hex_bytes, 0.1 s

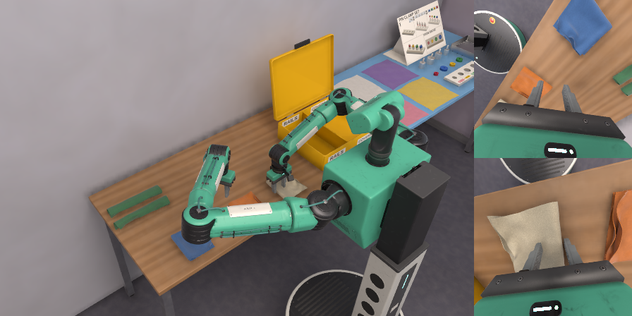R 171 1497 1445, 3 100 3, -79 5 -61, 45. L -82 1335 1263, 0 100 1, -92 0 38, 40. Base. Camera 1519, -1 67 74, 100 1 0

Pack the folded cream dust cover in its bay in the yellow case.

800800800800800800969800800800800800800A28800800800
